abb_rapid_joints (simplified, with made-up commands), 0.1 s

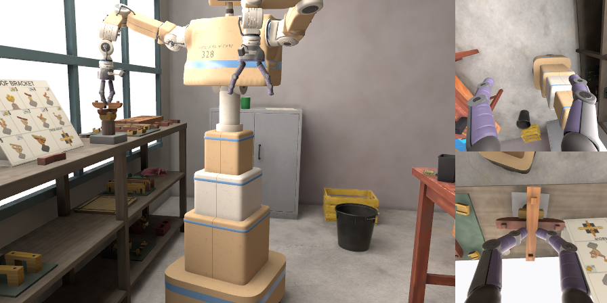R joints -33 119 11 116 -55 10 118, 304 -469 1006, 3 1 -100, 97 23 3, 12, tips 0 -13 145, 0 15 146. L joints 110 34 -105 97 -84 15 -119, 411 273 1066, 0 0 -100, 0 -100 0, 126, tips 0 75 146, 0 -74 147. Torso joints 592. Base. Camera 1616 779 1078, -89 -43 -17, -44 90 1
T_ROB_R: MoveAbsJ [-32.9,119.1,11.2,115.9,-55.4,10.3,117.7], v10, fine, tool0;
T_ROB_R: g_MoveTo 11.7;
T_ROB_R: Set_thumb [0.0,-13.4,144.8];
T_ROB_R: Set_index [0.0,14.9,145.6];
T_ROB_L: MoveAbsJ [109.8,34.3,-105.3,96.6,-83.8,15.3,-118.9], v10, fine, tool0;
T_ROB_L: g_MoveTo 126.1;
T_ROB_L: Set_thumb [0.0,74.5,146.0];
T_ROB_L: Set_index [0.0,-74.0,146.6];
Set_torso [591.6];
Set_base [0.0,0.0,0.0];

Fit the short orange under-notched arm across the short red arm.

T_ROB_R: MoveAbsJ [-34.2,118.9,11.3,115.7,-54.6,9.5,117.6], v60, fine, tool0;
T_ROB_R: g_MoveTo 0.0;
T_ROB_R: Set_thumb [0.0,14.7,128.4];
T_ROB_R: Set_index [0.0,-26.8,117.8];
Set_base [-0.2,-0.2,0.0];
